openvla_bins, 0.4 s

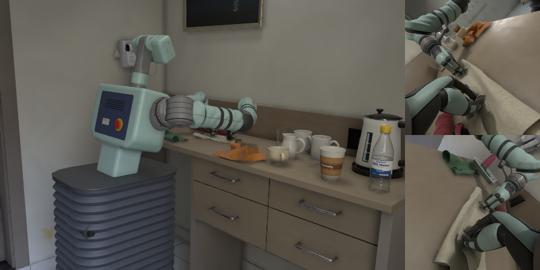R 144 23 1945, 1 98 22, -65 -16 75, 0, tips 13 36 105, 17 49 105, 3 44 106. L 43 0 2051, -2 98 20, -71 -15 68, 0, tips 15 -38 104, 18 -50 105, 3 -40 106. Base. Camera 1259, 2 -98 -20

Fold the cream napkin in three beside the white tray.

107 126 135 132 132 125 0 128 128 128 128 128 128 128 128 128 111 125 139 127 129 128 0 128 128 128 128 128 128 128 128 128 128 128 128
